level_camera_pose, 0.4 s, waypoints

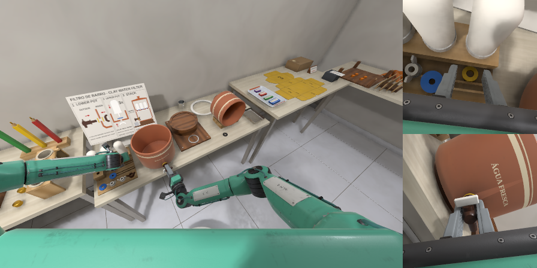R -198 716 372, -57 0 82, 18 -98 12, 21. L -486 722 437, -31 79 53, 87 1 50, 41. Base. Head 0 48. Camera 770, 0 75 67, 100 0 0
R450679343443500582518402512021 L378681359469579553587501550041 B500500500 E500500

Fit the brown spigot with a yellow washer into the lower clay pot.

R450679344443500582458414470000 L378686361467575556586500550041
